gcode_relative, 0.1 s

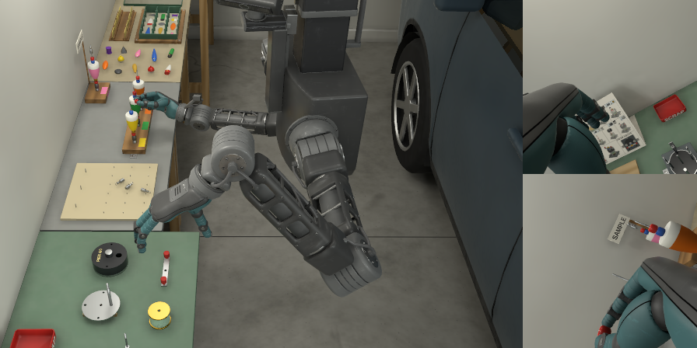R 477 -479 176, 89 37 27, 39 -92 0, 2, tips 15 34 125, 16 58 126, 7 44 66, -10 42 59. L 382 529 552, 0 0 -100, -100 0 0, 96, tips 15 12 123, 21 -106 124, 4 -106 125, -13 -107 122. Base. Camera 375 1339 1389, -14 -75 -65, -99 15 4

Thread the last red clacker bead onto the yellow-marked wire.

T1 G91 G1 X2.3 Y2.1 Z7.0 A0.0 B0.0 C0.0 S0.0
